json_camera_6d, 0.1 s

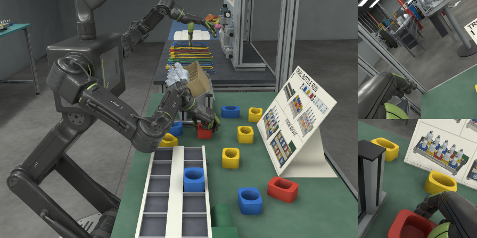R 107 36 1493, 6 75 66, 99 2 -11, 54, tips 15 12 125, 23 81 125, 6 81 125, -10 40 63, -21 39 57. L 106 -357 1645, 33 85 40, -94 35 2, 96, tips 15 12 123, 21 -106 124, 4 -106 125, -13 -107 122, -28 -104 102. Base. Camera 654, -2 -92 -39
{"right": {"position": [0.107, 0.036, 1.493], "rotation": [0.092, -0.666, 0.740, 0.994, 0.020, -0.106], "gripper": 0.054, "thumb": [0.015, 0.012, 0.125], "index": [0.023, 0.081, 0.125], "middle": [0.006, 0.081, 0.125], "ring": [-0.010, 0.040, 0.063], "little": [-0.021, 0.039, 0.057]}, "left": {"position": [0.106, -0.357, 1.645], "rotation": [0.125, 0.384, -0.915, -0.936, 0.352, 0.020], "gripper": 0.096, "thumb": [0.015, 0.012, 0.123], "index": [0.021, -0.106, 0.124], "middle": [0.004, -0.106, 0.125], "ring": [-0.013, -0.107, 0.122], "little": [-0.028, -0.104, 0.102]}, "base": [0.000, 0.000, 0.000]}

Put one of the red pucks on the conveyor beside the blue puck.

{"right": {"position": [0.102, 0.026, 1.474], "rotation": [0.092, -0.666, 0.740, 0.994, 0.020, -0.106], "gripper": 0.039, "thumb": [0.016, 0.037, 0.121], "index": [0.022, 0.068, 0.124], "middle": [0.006, 0.068, 0.122], "ring": [-0.010, 0.040, 0.060], "little": [-0.021, 0.039, 0.054]}, "left": {"position": [0.106, -0.358, 1.644], "rotation": [0.125, 0.384, -0.915, -0.936, 0.353, 0.020], "gripper": 0.096, "thumb": [0.015, 0.012, 0.123], "index": [0.021, -0.106, 0.124], "middle": [0.004, -0.106, 0.125], "ring": [-0.013, -0.107, 0.122], "little": [-0.028, -0.104, 0.102]}, "base": [0.000, 0.000, 0.000]}
